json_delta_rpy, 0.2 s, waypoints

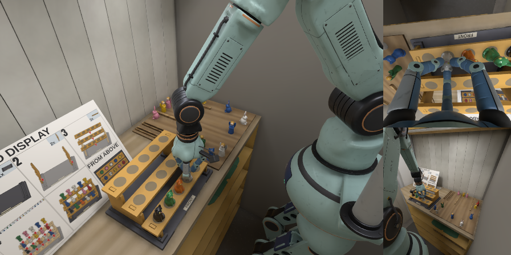R 368 236 99, 2 -4 -100, 59 80 -2, 16, tips 0 -15 147, 13 8 146, -15 9 147. Base. Camera 118 630 643, 40 -67 -62, -86 -51 0

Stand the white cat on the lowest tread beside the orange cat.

{"arm": {"position": {"x": 0.0, "y": -0.2, "z": -1.1}, "grip": 0.15, "thumb": {"thumb_x": 0.0, "thumb_y": -4.0, "thumb_z": 0.0}, "index": {"index_x": 4.0, "index_y": 1.5, "index_z": 0.0}, "middle": {"middle_x": -3.0, "middle_y": 2.0, "middle_z": -0.1}}, "base": {"forward": -0.1, "left": 0.0, "turn_left": 0.0}}
